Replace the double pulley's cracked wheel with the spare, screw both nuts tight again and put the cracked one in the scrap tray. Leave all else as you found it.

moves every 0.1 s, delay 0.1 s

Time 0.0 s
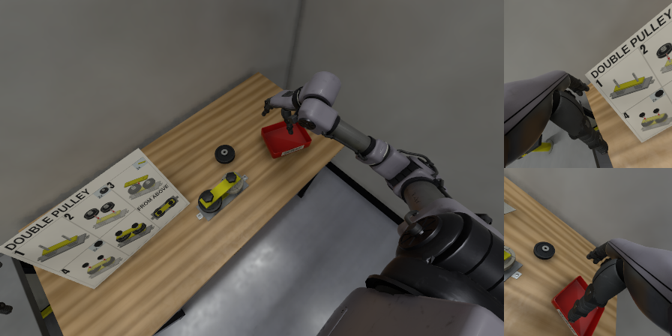C564 R521642365500600500431500573096t515488623i526605624m505606625r484606622l460602603e601622303 L347642240500600500569500427096t515512623i526395624m505394625r484394622l460398603e421631179

hold
R500499500 L500498500
R500495500e500494500 L500494500e500494500
R500489500e500488500 L500489500e500488500
R500483500e500483500 L500483500e500483500
R500479500e500479501 L500479500e499480500
R500474500e501476503 L500474500e498477501
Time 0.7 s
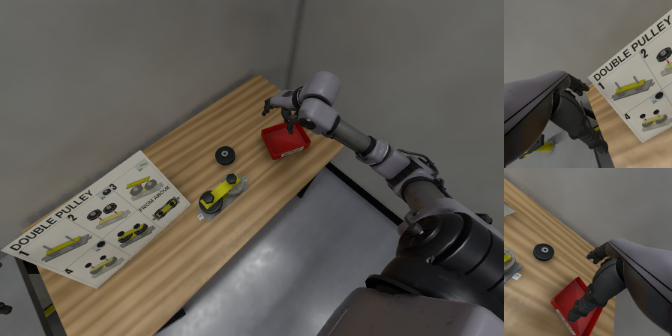C564 R523643363500600500431500572096t515488623i526605624m505606625r484606622l460602603e603622302 L350642237500600500569500428096t515512623i526395624m505394625r484394622l460398603e423631177

R500474500e501476502 L500474500e498477501
R500477500e500478501 L500477500e499478501
R500480500e500479500 L500480500e500479500
R500479500e500479500 L500480500e500479500
R500479500e500479500 L500479500e500479500
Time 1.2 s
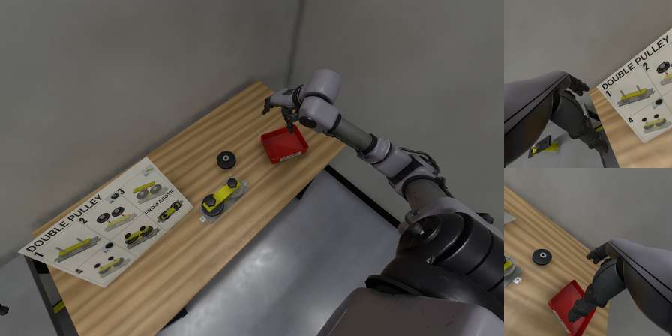C564 R525641365500600500431500573096t515488623i526605624m505606625r484606622l460602603e606621304 L351641240500600500569500427096t515512623i526395624m505394625r484394622l460398603e425631179

R500479500e500479500 L500480500e500479500
R500479500e500479500 L500479500e500479500
R500480500e500480500 L500481500e501480500
R500480500e500479500 L500480500e500480500
R500480500e500480499 L500480500e500480500
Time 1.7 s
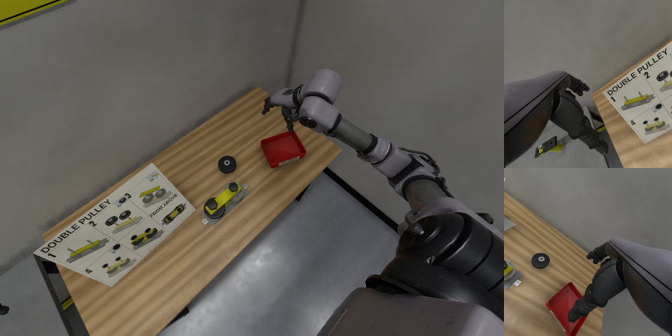C564 R519639369500600500431500573096t515488623i526605624m505606625r484606622l460602603e599619308 L345639244500600500568500427096t515512623i526395624m505394625r484394622l460398603e418629184

R500480500e500479500 L500479500e500479500
R500480500e500480500 L500480500e500479500
R500479500e500479500 L500479500e500479500
R500479500e500479500 L500479500e500479500
R500479500e500479500 L500479500e500479500
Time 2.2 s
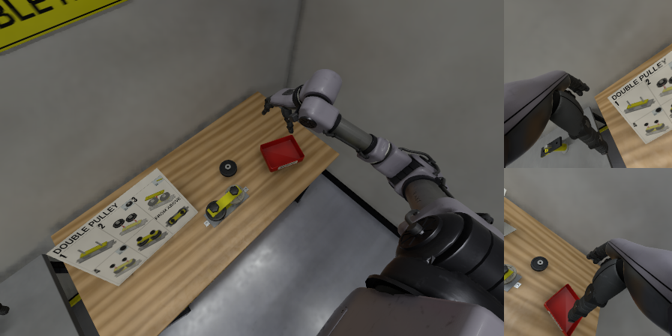C564 R523641366500600500431500572096t515488623i526605624m505606625r484606622l460602603e604621306 L351641240500600500569500428096t515512623i526395624m505394625r484394622l460398603e425631180

R500479500e500479500 L500480500e500479500
R500480500e500480499 L500480500e501479500
R500483500e499482497 L500483500e502480499
R500490500e498487497 L500489500e502485499
R500495500
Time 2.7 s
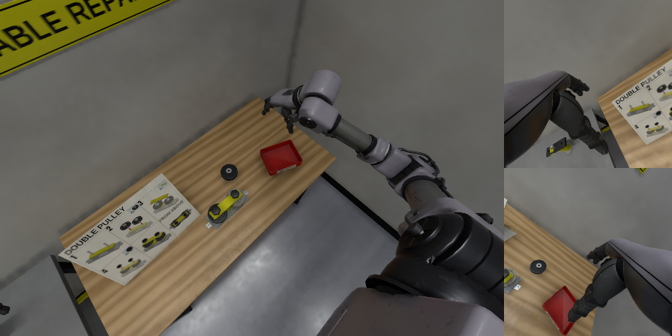C564 R521640366500600500431500572096t515488623i526605624m505606625r484606622l460602603e602621305 L348640240500600500569500428096t515512623i526395624m505394625r484394622l460398603e422630180

R500499500
hold
L500498500
hold
hold
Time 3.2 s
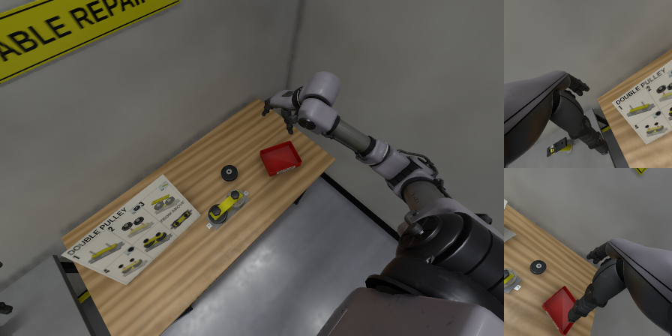C564 R523644365500600500431500573096t515488623i526605624m505606625r484606622l460602603e603624304 L349644241500600500569500427096t515512623i526395624m505394625r484394622l460398603e423633180

B499499504
B498497511
B497495521
B495493531
B493490541
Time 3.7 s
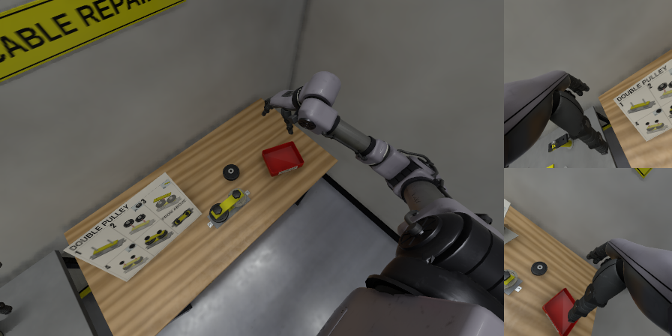C564 R522644366500600500430500572096t515488623i526605624m505606625r484606622l460602603e602624305 L349644239500600500569500428096t515512623i526395624m505394625r484394622l460398603e424633179

B492488549
B491486557
B490484565
B489483570
B488482575
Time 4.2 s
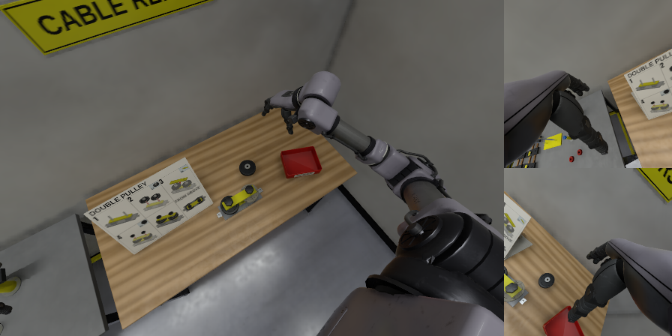C564 R522641363500600500429500571096t515488623i526605624m505606625r484606622l460602603e603621304 L352640233500600500571500429096t515512623i526395624m505394625r484394622l460398603e427629175

B487481579
B487480582
B487479584
B487479584
B487479584
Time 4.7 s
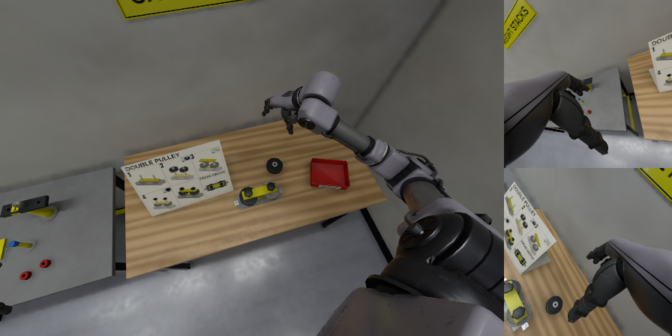C564 R515648364500600500429500570096t515488623i526605624m505606625r484606622l460602603e597628305 L346648233500600500571500430096t515512623i526395624m505394625r484394622l460398603e422637175

B488480580
B488481578
B489483572
B489484568
B490485560
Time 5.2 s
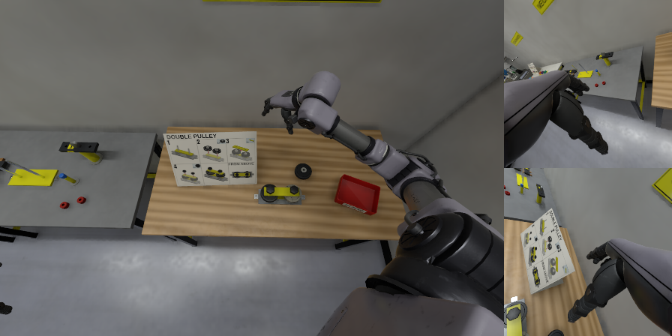C563 R519642367500600500430500571096t515488623i526605624m505606625r484606622l460602603e600622307 L348642238500600500570500429096t515512623i526395624m505394625r484394622l460398603e423631179

B492487553
B493489545
B494491537
B495494527
B497496518
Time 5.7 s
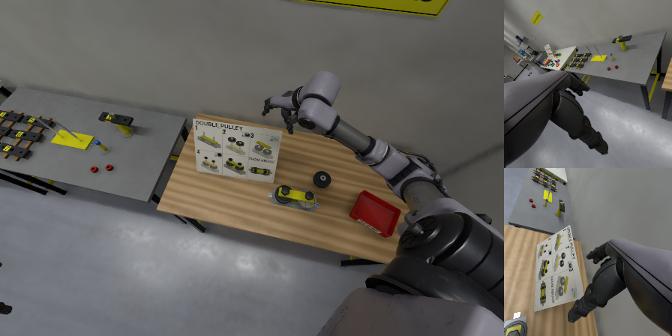C563 R525643366500600500431500573096t515488623i526605624m505606625r484606622l460602603e604623304 L351643241500600500569500427096t515512623i526395624m505394625r484394622l460398603e425632180

B499498508
hold
hold
hold
hold
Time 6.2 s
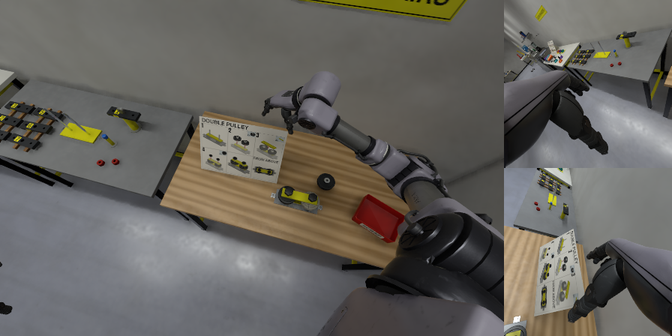C563 R526643366500600500432500573096t515488623i526605624m505606625r484606622l460602603e605623303 L351643243500600500568500427096t515512623i526395624m505394625r484394622l460398603e424632181

hold
Rr501494501l500499500
Rr503467498l504482506
Rr505439474l510452499
Rr504447453l512440473
Rr501473451l507460454
Rl502486461
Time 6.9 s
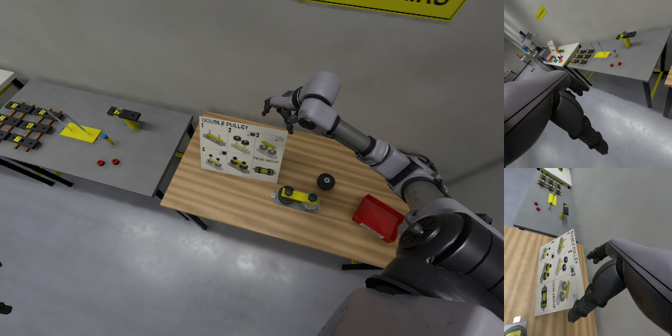C563 R526643366500600500432500573096t515488623i526605624m505606625r489545595l471551600e605623303 L351643243500600500568500427096t515512623i526395624m505394625r484394622l460398603e424632181

hold
Rr500500496l500500494
R503504498500504500500r500500498
R508513493500513500500
R515524487500524500500
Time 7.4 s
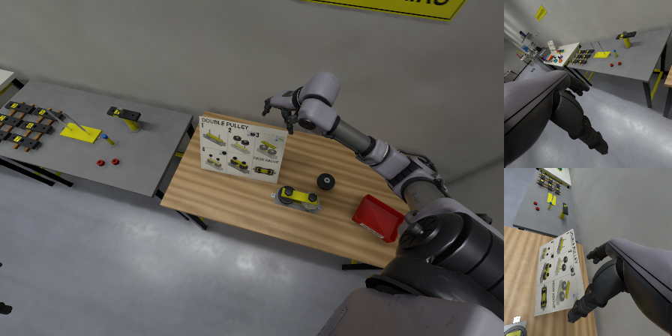C563 R526643366500600500434500575096t515488623i526605624m505606625r489540566l473537560e606623303 L351643243500600500568500427096t515512623i526395624m505394625r484394622l460398603e424632181

R521534481500534500500
R525541478500540500500
R528546476500545500500
R530548475500547499500
R531549474500549499500
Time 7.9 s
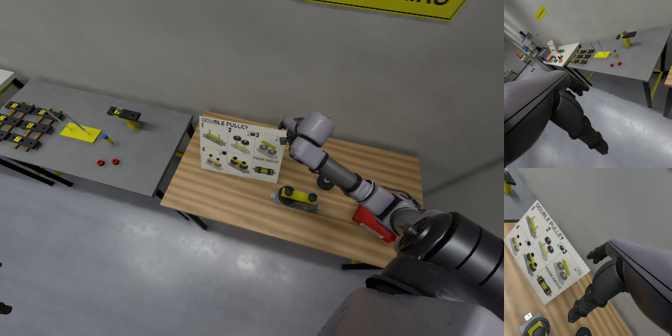C563 R537661357499600500489500599096t515488623i526605624m505606625r489540566l473537560e599641281 L351643243500600500568500427096t515512623i526395624m505394625r484394622l460398603e424632181

R530548474500549499500
R530548475500548499500
R530550474499549499500
R530548474499548499500
R530548475500549499500
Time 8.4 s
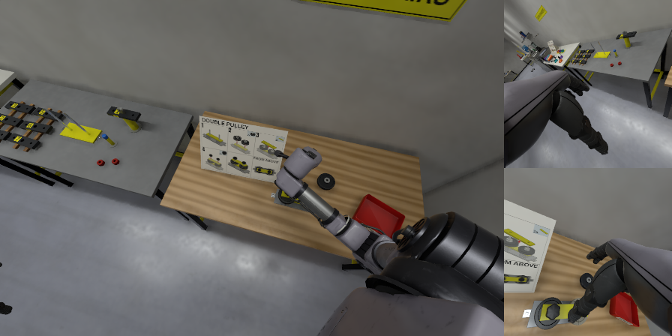C563 R553687343499600500570501572096t515488623i526605624m505606625r489540566l473537560e585651260 L351643243500600500568500427096t515512623i526395624m505394625r484394622l460398603e424632181

R530547475500547499500
R529545476499546499500
R525539480499540499500
R520532484499532499500
R515523488500523499500
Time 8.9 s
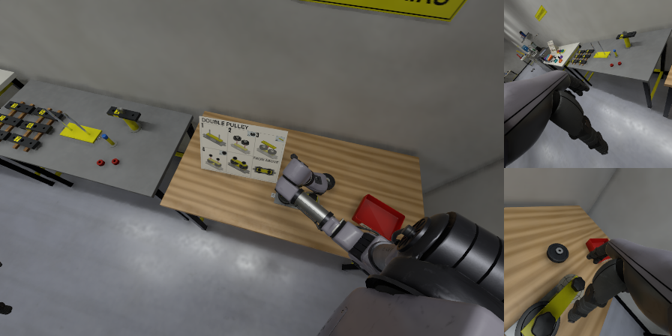C563 R568710330500600500600500497096t515488623i526605624m505606625r489540566l473537560e583651260 L351643243500600500568500427096t515512623i526395624m505394625r484394622l460398603e424632181

R509513492500515500500
R504506497
hold
hold
hold
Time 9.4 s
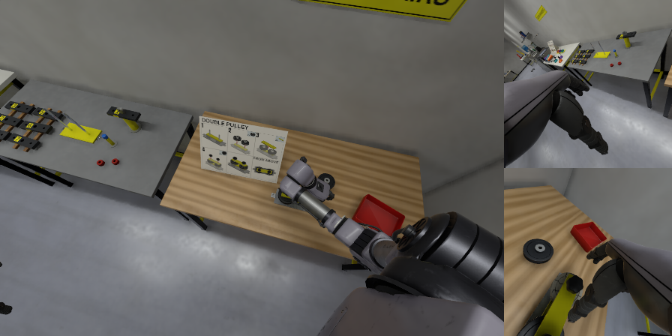C563 R572717327500600500596500474096t515488623i526605624m505606625r489540566l473537560e584651263 L351643243500600500568500427096t515512623i526395624m505394625r484394622l460398603e424632181

R499505501500501500500t500503501i500497501m500497500
R499511503500502500500t500506501i499494501m500493500
R499514503t500509501i499491501m500491500
R499514502t500510500i499491500m500490500
R499514500t500510500i499491500m500490500
R499515500t500510500i499490500m500489500
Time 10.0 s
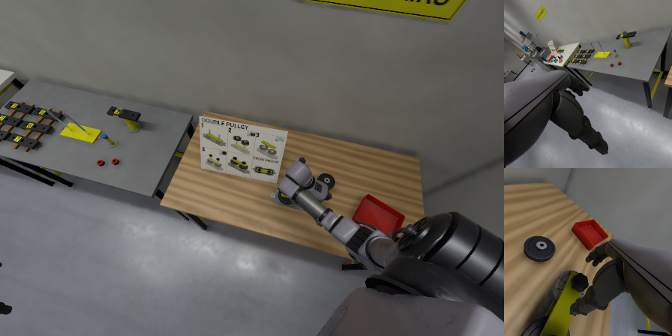C563 R572722328500600500596500472083t515498624i525595626m505596625r489540566l473537560e581651264 L351643243500600500568500427096t515512623i526395624m505394625r484394622l460398603e424632181

R500513500t500511500i499490500m500489500
R500511500t500511500i499490500m500489500
R500507500500500500500t500511500i499490500m500489500
Rt500510500i499490500m500489500
Rt500510500i499489500m500501500
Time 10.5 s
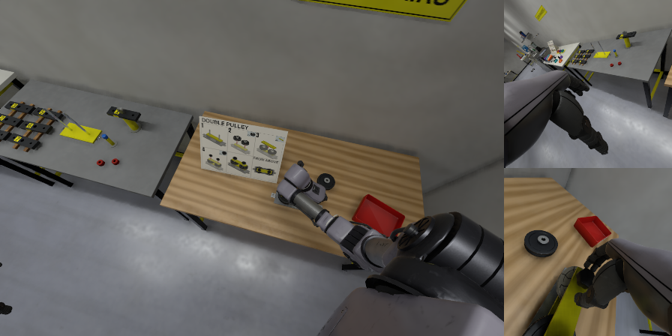C563 R572728327500600500596500472050t515514624i523579626m505580625r489540566l473537560e578652265 L351643243500600500568500427096t515512623i526395624m505394625r484394622l460398603e424632181

Rt500509500i500500499
Rt500501500i500496499m500496499
Rt501511497i499489498m500488498r500500498l500501498
Rt502526491i498480496m500481495r500500497l500500497
R498500501500499500500t504536484i498475493m500477492r500500497
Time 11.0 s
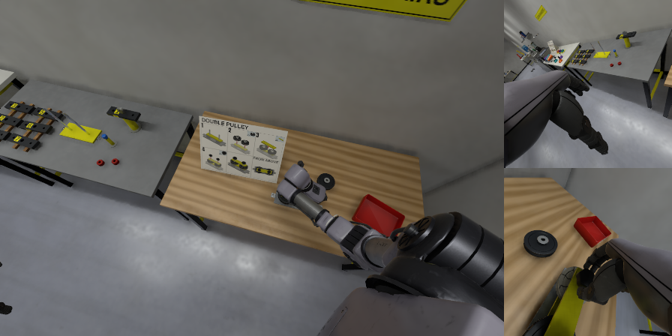C563 R572729327500600500596500472035t516526624i523575626m505577625r489540565l473537559e578652265 L351643243500600500568500427096t515512623i526395624m505394625r484394622l460398603e424632181

R497499501500492500500r500500497l500500498
R497499501500481501500t504535484i498474492m500475491r500500497l500500498
R498499501500463501500i498473492r500500497l500500498
R498499502501449501500t501534484r500500497l500500498
R498499503501440501500t500535483m500477491r500501497l500501498
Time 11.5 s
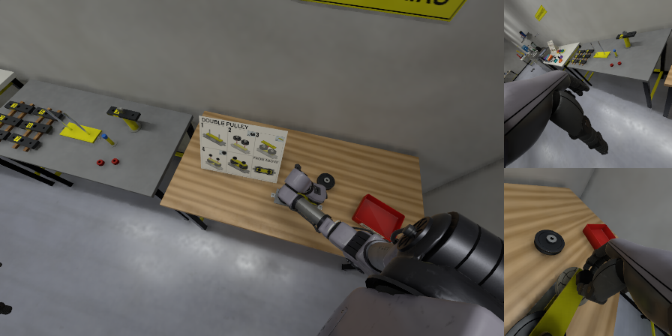C563 R573729327500600499600500498029t519529623i523572625m505574625r489540560l473537555e581652259 L351643243500600500568500427096t515512623i526395624m505394625r484394622l460398603e424632181

R498499503501439501500
R498499502501440500500t504534485i498480494m500480493r500501498l500501498
R499499502501439500500t507539482i498480494m500479492r500501498
R500499503501439501500i499481494r500501499l500501498
R500499503501440501500t508539484i499483495m500481493r500502499
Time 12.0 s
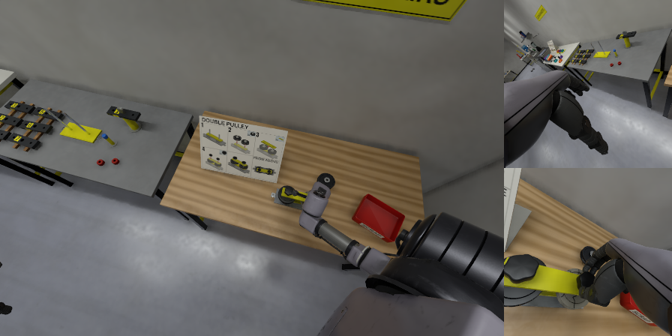C563 R572729327501600499549500587030t512525623i522568625m505571625r488542556l473539552e599646243 L351643243500600500568500427096t515512623i526395624m505394625r484394622l460398603e424632182

R500499504501447501500t507539484m500483494l500501499
R499499505501455501500t506538484i499485495m500484494
R499499505501459501500t504537485i499486495m500486494l500501500
R499499506501463501500t504536486m500487495
R499499506501465501500t503536487i499487496
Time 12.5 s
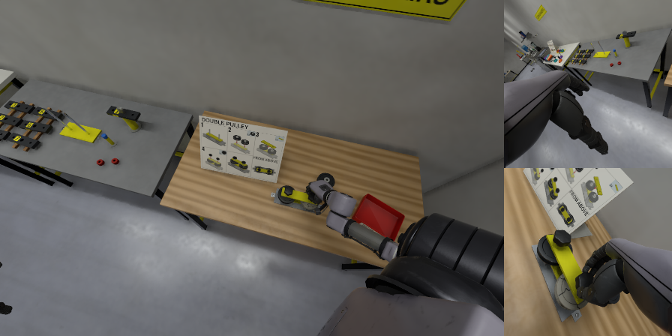C563 R572728326501600499462501592030t516523624i522567625m505569625r488543555l472540551e617636247 L351643243500600500568500427096t515512623i526395624m505394625r484394622l460398603e424632182

R499499507501466501500t502537486i499486496
R499500507501466501500t501538485
R498500507501465501500t501538485i499483494m500485494
R498499507501464501500
R497499507501462501500
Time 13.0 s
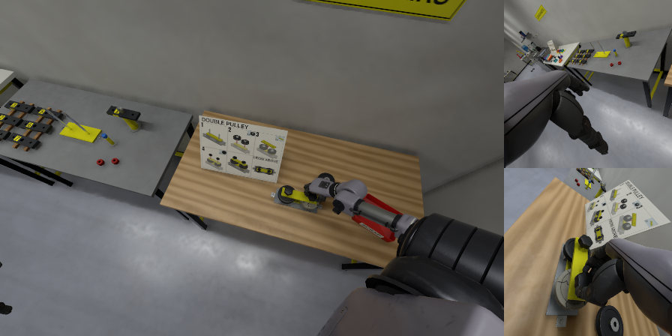C563 R573729326501600499416501554030t519523624i522567625m505568624r488543555l472540551e625628261 L351643243500600500568500427096t515512623i526395624m505394625r484394622l460398603e424632182

R497499507501455501500t500539485i499482494
R497499507500449501500
R496499508500444502500
R496499508500442502500
R495499507500439502500
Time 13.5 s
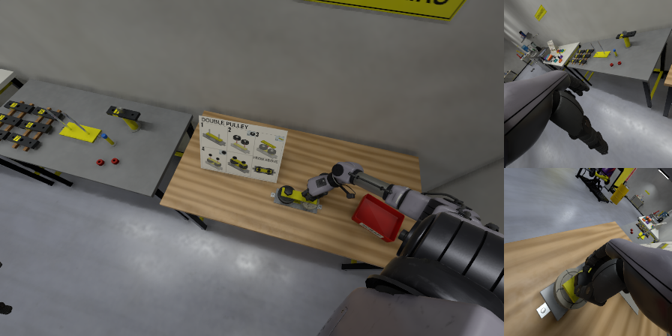C563 R573728326502600500403501474030t521523624i522568625m505568624r488543555l472540551e619628279 L351643243500600500568500427096t515512623i526395624m505394625r484394622l460398603e424632182

R494499507500441501500t498538484i498480493m500484493
R493499507500439501500
R493499506500439501500
R492500505500439500500t498537484i498477493m500481492
R492499504500442500500
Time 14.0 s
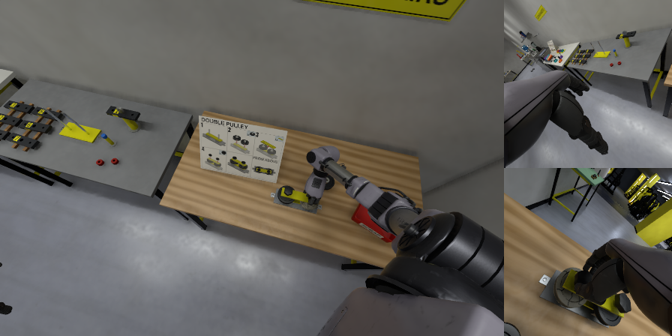C563 R574728327500600500478500402029t522527623i523571625m505571625r488543555l472540551e595641285 L351643243500600500568500427096t515512623i526395624m505394625r484394622l460398603e424632182

R492499504500459500500t499537483i498475492
R493499503500482500500
hold
hold
R498500501500500500500
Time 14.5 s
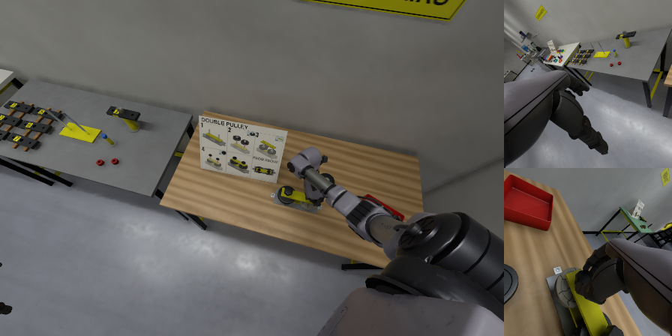C563 R574728327501600500536500407029t522528623i523572626m505572625r488543555l472540551e583646282 L351643243500600500568500427096t515512623i526395624m505394625r484394622l460398603e424632182

hold
hold
hold
R499500500
hold
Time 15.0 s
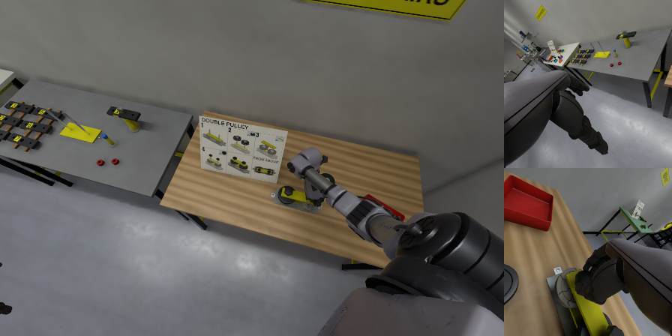C563 R574728327501600500535500407029t521528623i523572626m505572625r488543555l472540551e584646281 L351643243500600500568500427096t515512623i526395624m505394625r484394622l460398603e424632181

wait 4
R500500500
hold
hold
R496500501t500525491i499484496m500486495
R493499502t500506498i500496499m500496499
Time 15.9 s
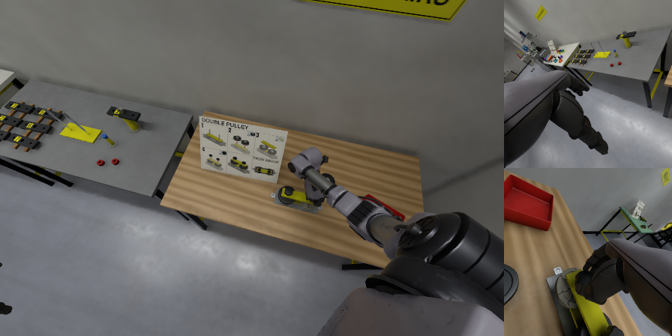C563 R574728327501600500535500406029t521527623i523571625m505572625r488543555l472540551e584646281 L351643243500600500568500427096t515512623i526395624m505394625r484394622l460398603e424632181

R493499502500500501500t500499500i500501500m500500501
R494500502m500500499
Rt499499500i500499500m500500499
R496500502500501501500t499499500
R497499502500503500500t499496500i500500499m500502500
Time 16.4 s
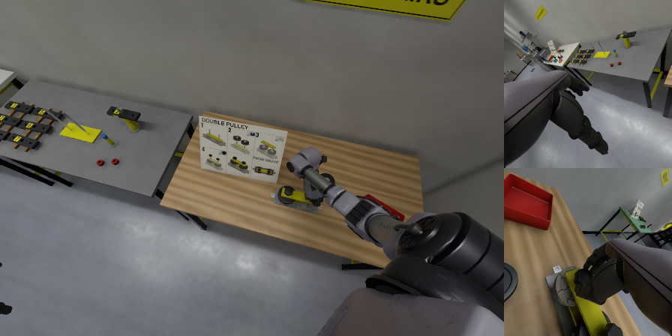C563 R573728327500600500536500407035t521526623i523577626m505575625r488543555l472540551e583646282 L351643243500600500568500427096t515512623i526395624m505394625r484394622l460398603e424632181

R498499501501509500500t497490500i500503499m500506500r500498504l500499503
R498500501501528500500t496490501i500504499m500509500r500499505l500499504
R501500501500548500500t496493501i500503500m500505500r500499505l500499504
R501500501500559501500m500501500r500499505l500499504
R501499499500561501500t498499500i500499500m500497500r500499505l500499504
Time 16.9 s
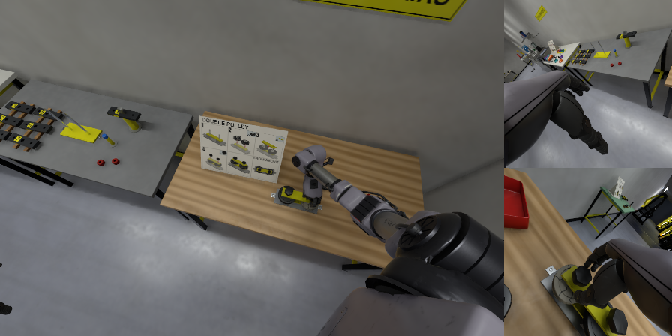C563 R572728328501600501499501400052t517515624i524581625m505583625r488542560l473539555e589643285 L351643243500600500568500427096t515512623i526395624m505394625r484394622l460398603e424632181

R500499499500560501500i500498500m500497500r500499504l500499503
R501499500500561502500i500497500m500497500l500499502
R501500499500561502500r500499501
R501500499500559502500
R500500499500557501500
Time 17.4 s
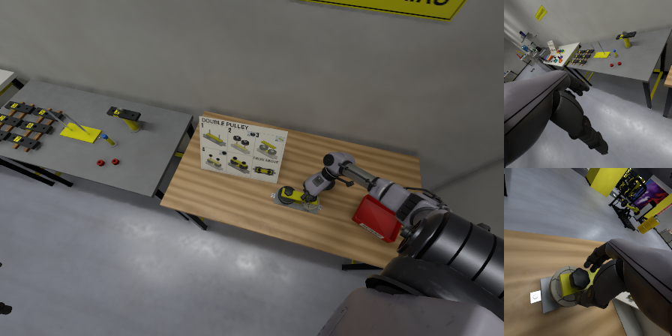C563 R572728328501600500410501456050t515514624i523579625m505579625r489540566l473538559e614631281 L351643243500600500568500427096t515512623i526395624m505394625r484394622l460398603e424632181

R501500499500551501500
R500500499501545501500
R500500499501540501500
R499500499501536501500
R499500499502534500500
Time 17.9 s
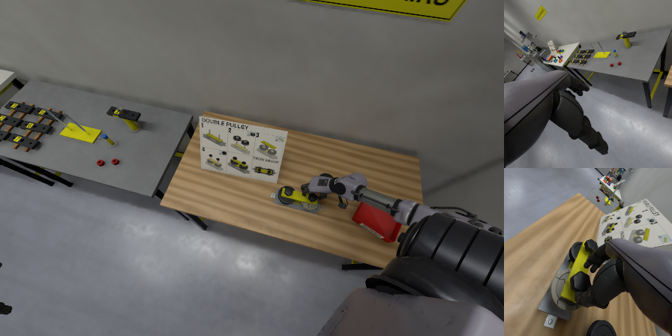C563 R573728328501600499409501542050t515514624i523579625m505579625r489540566l473538559e625627266 L351643243500600500568500427096t515512623i526395624m505394625r484394622l460398603e424632181

R498500499502534500500
R498500499501534500500
R498500500501533500500t500502500
R498500500502535500500t501502500
R499501499501540500500
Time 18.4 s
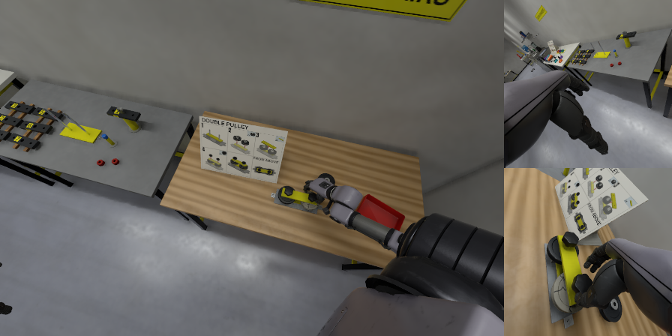C563 R572728328500600499450501586051t515513624i523579625m505579625r489540566l473538559e619634250 L351643243500600500568500427096t515512623i526395624m505394625r484394622l460398603e424632181

R499501500501545500500t501503500
R499500501501551500500t500501500
R500500500501556499500
R500500500501560499500
R499500500500561499500
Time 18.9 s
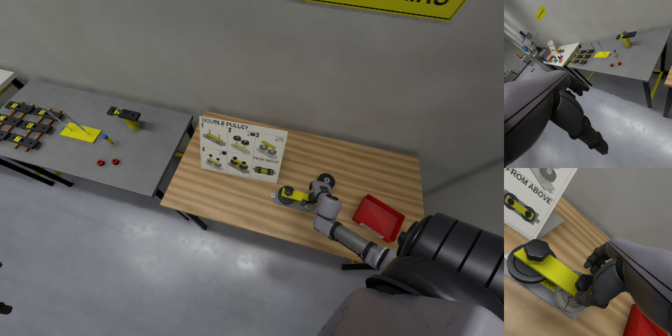C563 R572728328499600500531501595049t515515624i523579625m505579625r489540566l473538559e604643242 L351643243500600500568500427096t515512623i526395624m505394625r484394622l460398603e424632181

R499500500500561499500
R499499500499560499500
R500499499499561499500
R500499500499561499500
R499499500498543498500
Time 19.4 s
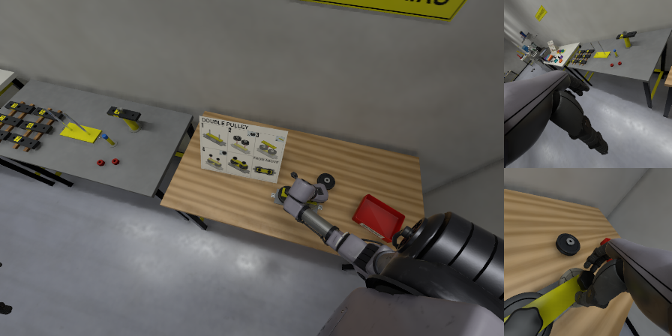C563 R572728328498600501599501516049t515515624i523579625m505579625r489540566l473538559e583652255 L351643243500600500568500427096t515512623i526395624m505394625r484394622l460398603e424632181

R500499500498519498500
hold
hold
R499500501500500500500
hold
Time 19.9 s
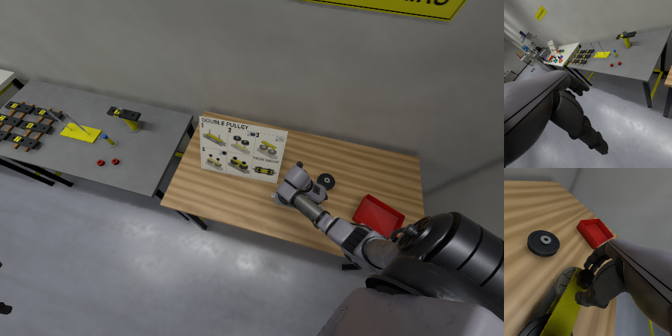C563 R572728328500600500597500477050t515515624i523579625m505580625r489540566l473538559e579652264 L351643243500600500568500427096t515512623i526395624m505394625r484394622l460398603e424632181

Rt500502500i500498500
Rt500506500i499494500
R500500500500499500500t500509500i499491500
Rt500501500i500499500
R499500500500497500500t501510498i500495499m500493499r500500499l500500499
R499500500500492500500t502524493i499487497m500486496r500500497l500500498
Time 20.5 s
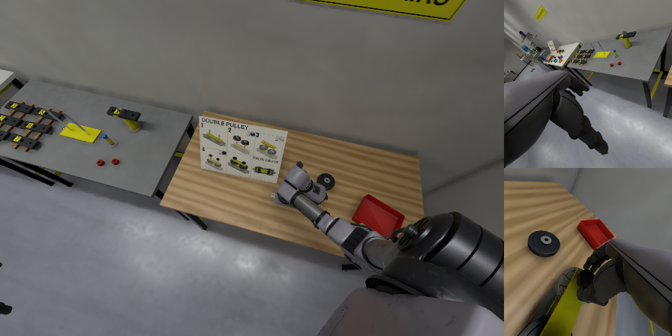C563 R572728328500600500598500478042t515521624i523576626m505579625r489540566l473538559e579652264 L351643243500600500568500427096t515512623i526395624m505394625r484394622l460398603e424632181

R499500500500482501500t504537485i498479495m500479493l500500497
R498500500500464501500t503532486i498480495m500480493r500500497
R498500500500448500500t504534484i498477493m500476492r500500497l500500498
R499500501501442500500l500500498
R500500501501440501500t505535484i498478494r500500497l500500498
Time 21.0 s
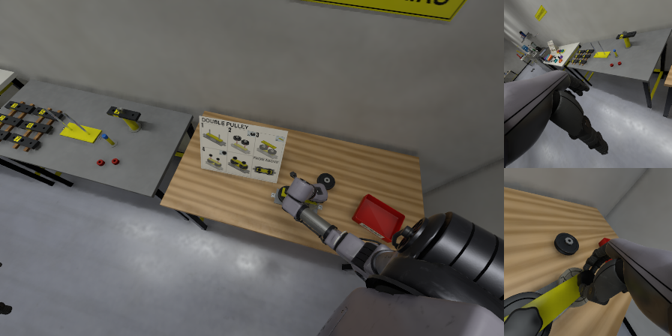C563 R572728327500600499593500536030t514529623i523572625m505576625r489540561l473538556e584652254 L351643243500600500568500427096t515512623i526395624m505394625r484394622l460398603e424632181

R500499502501440501500t506536483i498480494l500501498
R500500503501440500500t507536484i499483495m500480493r500501497l500501498
R500500503501440500500t507535485i499485496m500482494l500501498
R500500504501442501500t507534487i499488497m500485495r500501498l500501498
R500500505501450502500t506532488i499489497m500487496r500501499
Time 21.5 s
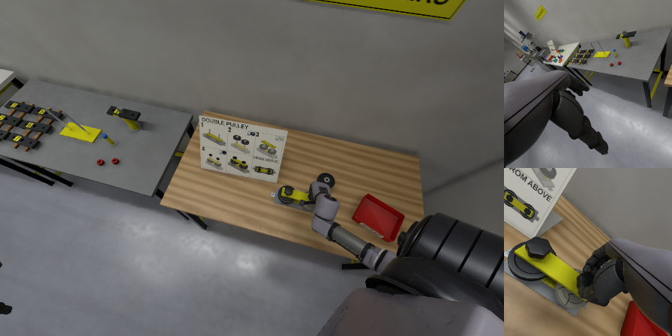C563 R572728326501600499512501599030t515525623i522568624m505572624r488541557l473539552e605643242 L351643243500600500568500427096t515512623i526395624m505394625r484394622l460398603e424632182

R499499505501457502500t504531489i499491498m500489497r500501499l500501499
R498499506501461501500t502530490m500490497r500502499l500501499
R498500507501464501500t501529490i499492498m500491497
R498500507501466501500t501528491i500493498m500492497
R498500507501467501500t500528491i499491497m500490496
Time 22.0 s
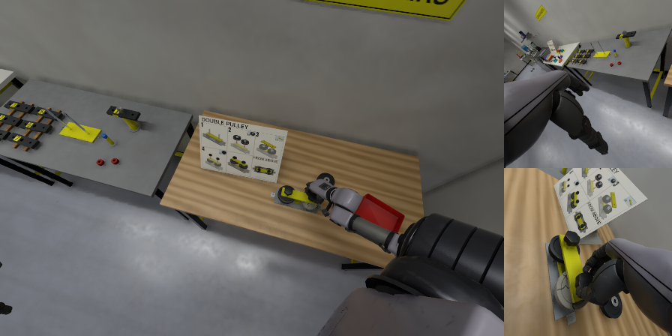C563 R572728326501600499442501581030t518523624i522567625m505570624r488543556l472540551e619634249 L351643243500600500568500427096t515512623i526395624m505394625r484394622l460398603e424632182

R498500507501466501500
R497500507500465501500t500530490i499489497m500490496
R497500507500464501500t500534488i499488497m500488496
R497500507500462501500t500537486i499486496m500487495
R496500507500456502500m500487495
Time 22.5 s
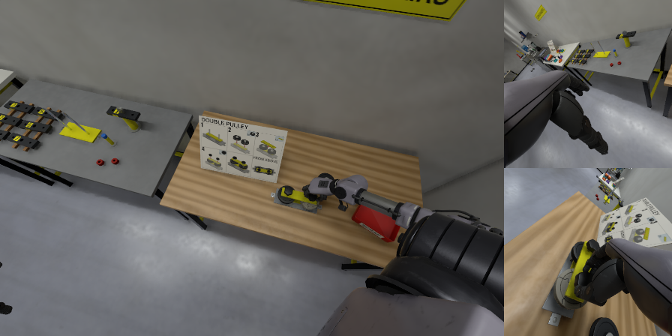C563 R573728326502600499405502531030t521523624i522568624m505569624r488543556l472540551e625626266 L351643243500600500568500427096t515512623i526395624m505394625r484394622l460398603e424632182

R495499507500449502500
R495499507500445502500
R494500507500442502500t498535486
R494500507500441502500t497534487m500488495
R493499507499440501500t497532488i499486496m500488496
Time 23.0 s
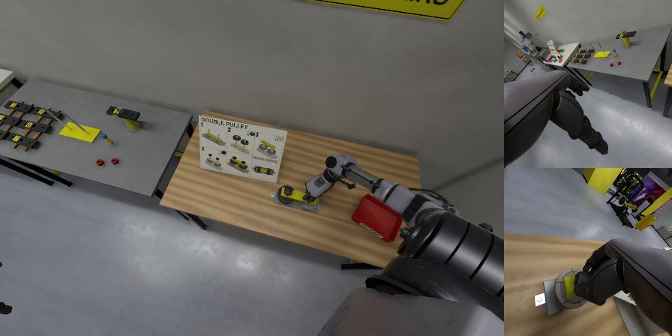C563 R574728326501600501420501440029t523525623i522569625m505570624r488543556l472540551e614631281 L351643243500600500568500427096t515512623i526395624m505394625r484394622l460398603e424632182

R492500506499440501500
R492500505499441501500t496530489
R491500504500441500500
R491500503500444500500
R491499502500464500500m500484494
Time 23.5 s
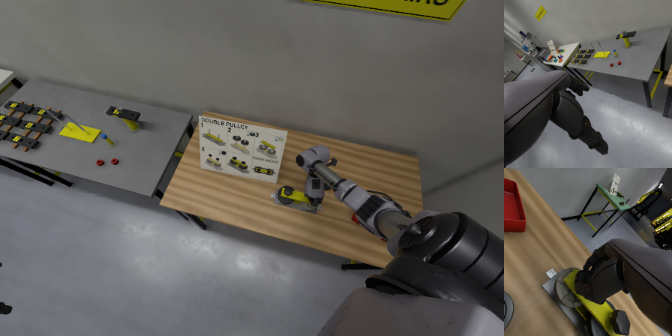C563 R574728327500600500515500401030t522528623i523572625m505573625r488543556l472540551e590643284 L351643243500600500568500427096t515512623i526395624m505394625r484394622l460398603e424632181

R492500502500487500500
hold
hold
R498500500500500500500t498528489i498481495m500482494
hold
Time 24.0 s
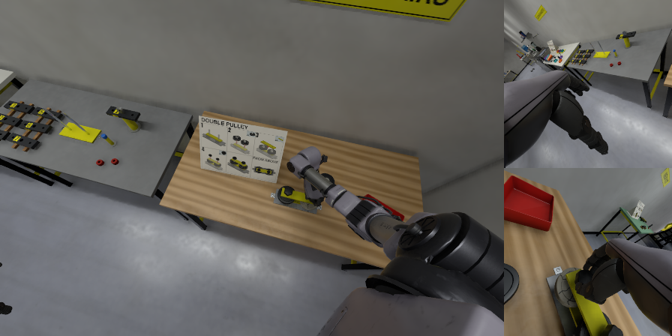C563 R574728327501600500536500407030t522529623i523573625m505574625r488543556l472540551e583646282 L351643243500600500568500427096t515512623i526395624m505394625r484394622l460398603e424632181

hold
hold
R499500500500500500500
hold
hold
Rt500530488
